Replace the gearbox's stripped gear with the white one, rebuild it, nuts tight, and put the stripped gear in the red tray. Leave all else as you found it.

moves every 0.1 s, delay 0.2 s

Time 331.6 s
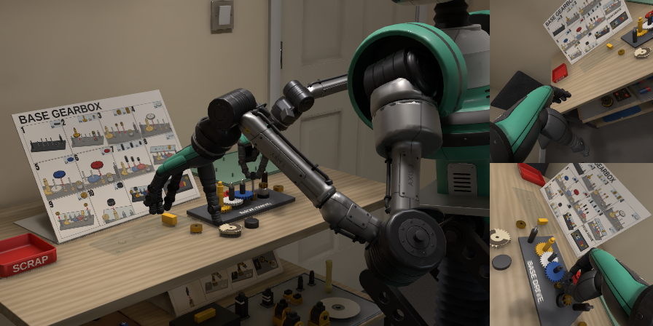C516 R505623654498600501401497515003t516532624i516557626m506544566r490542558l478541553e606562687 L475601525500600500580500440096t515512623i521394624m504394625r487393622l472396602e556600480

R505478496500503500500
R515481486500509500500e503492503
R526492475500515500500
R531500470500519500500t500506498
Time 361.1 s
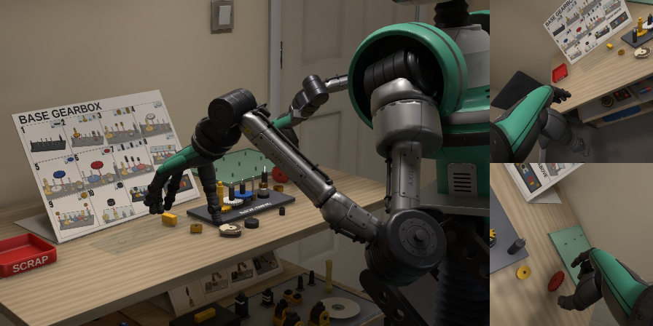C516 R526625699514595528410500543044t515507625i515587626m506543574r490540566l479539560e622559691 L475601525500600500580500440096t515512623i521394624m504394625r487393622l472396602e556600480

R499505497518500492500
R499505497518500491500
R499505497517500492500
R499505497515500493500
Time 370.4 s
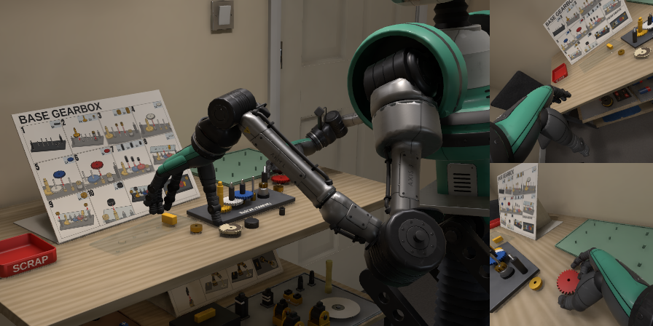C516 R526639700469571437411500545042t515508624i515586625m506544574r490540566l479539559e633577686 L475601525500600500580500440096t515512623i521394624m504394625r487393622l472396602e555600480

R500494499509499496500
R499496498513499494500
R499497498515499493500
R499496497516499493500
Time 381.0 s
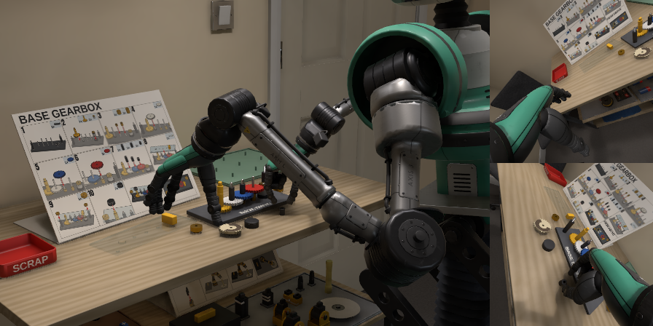C516 R522635637500600500400500509013t515527625i516566625m506544574r490540566l478539560e610565687 L475601525500600500580500440096t515512623i521394624m504394625r487393622l472396602e555600480

R500501500
R500505500
R501511500
R501513500
R501512500
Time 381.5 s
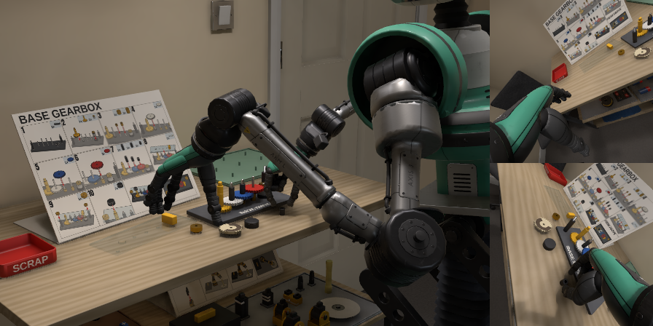C516 R522638637500600500400500509013t515527624i516566625m506544574r490540566l478539559e610566687 L475601525500600500580500440096t515512623i521394624m504394625r487393622l472396602e555600480

R500507500
hold
hold
Rt500502500i500499500
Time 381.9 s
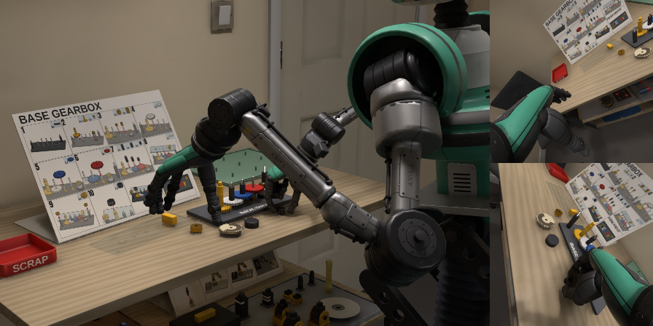C516 R522641637500600500400500509013t515527624i516566625m506544574r490540566l478539559e610568687 L475601525500600500580500440096t515512623i521394624m504394625r487393622l472396602e555600480

Rt500504500i500496500
hold
Rt500504500i500496500
Rt500503500i500496500
Rt500503500i500496500
Rt500503500i500496500
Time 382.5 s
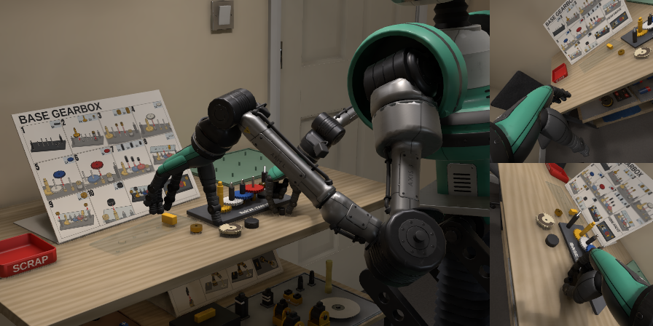C516 R522641637500600500400500509005t515532624i516561625m506544574r490540566l478539559e610568687 L475601525500600500580500440096t515512623i521394624m504394625r487393622l472396602e555600480

Rt499503500i500496500
Rt500501500i500498500
Rt500506498i501494498m500500498r500500498l501500499
Rt501511497i502489496m500500497r500500497l501500497
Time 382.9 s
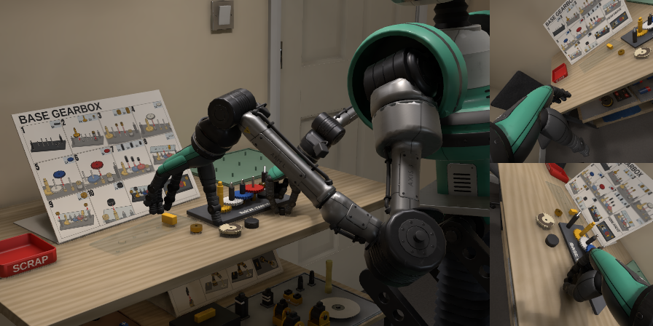C516 R522641637500600500400500509004t515533624i516559626m506544574r490540566l478539559e610568687 L475601525500600500580500440096t515512623i521394624m504394625r487393622l472396602e555600480

Rt501512496i502489495m500500497
R500498501t502513496i502488496m500500497r500500497
R498489502m500500497r500500497l501501498
R495479505m500500497l501501498
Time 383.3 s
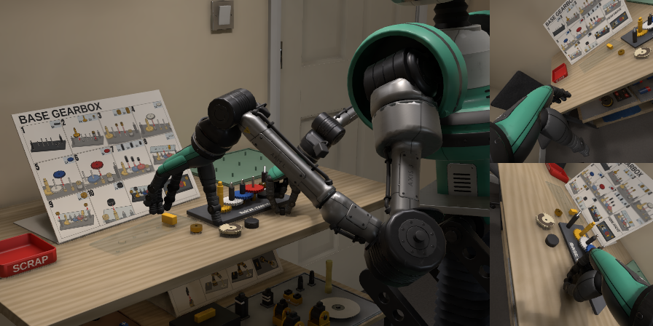C516 R522640637500600500400500509002t515534624i516557625m506544571r490540563l479539557e610568687 L475601525500600500580500440096t515512623i521394624m504394625r487393622l472396602e555600480

R487470512501501500500m500500497r500500497l500500498e496481504
R479466520501502501500m500500497r500500497l500500498e494478503
R474464525500502501500
R474465526500503501500m500500497r500501497l500501498
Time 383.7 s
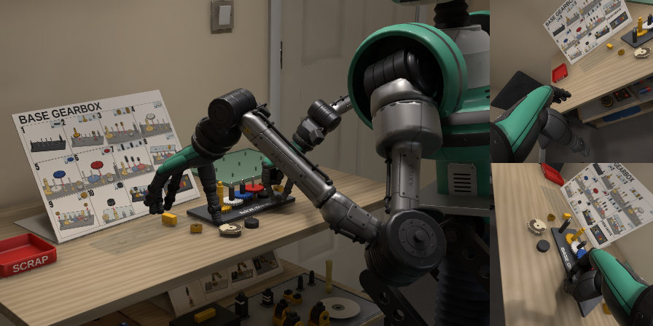C516 R517630642499600501401499511002t515534624i516558625m506544567r490540560l479540554e609562688 L475601525500600500580500440096t515512623i521394624m504394625r487393622l472396602e555600480

R475468525500503501500
R477474523500503501500
R485493515m500501498r499501499l500501499
R494511506
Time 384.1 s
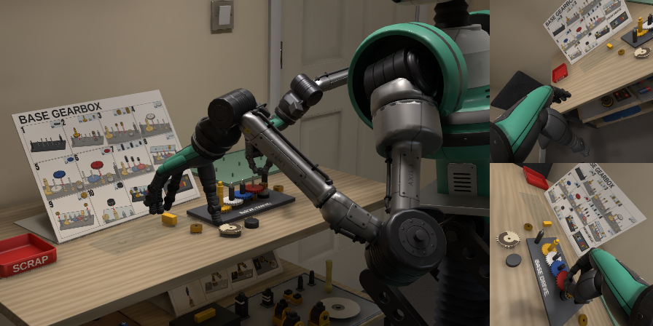C516 R507617653498600501401498515002t515534624i516558625m507544565r491541557l479541552e607556688 L475601525500600500580500440096t515512623i521394624m504394625r487393622l472396602e556600480

R499514501
Rm500500499r500502499
hold
hold
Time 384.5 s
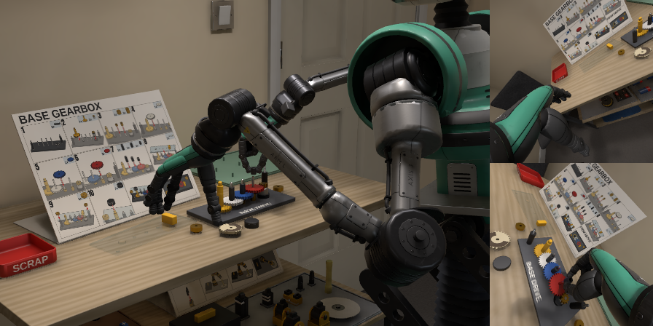C516 R505620654498600501401498515002t515534624i516558625m507545563r490542556l478542551e606557687 L475601525500600500580500440096t515512623i521394624m504394625r487393622l472396602e556600480

R500501500500500499500
R499502500500500498500
hold
hold
hold
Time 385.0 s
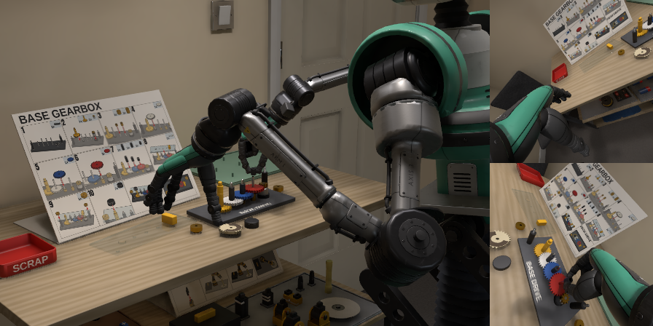C516 R505621654499600501401499515002t515534624i516558625m507545563r490543556l478542551e605557687 L475601525500600500580500440096t515512623i521394624m504394625r487393622l472396602e556600480

R500499500499500500500
R500500499
R500501499499500499500
R500503499
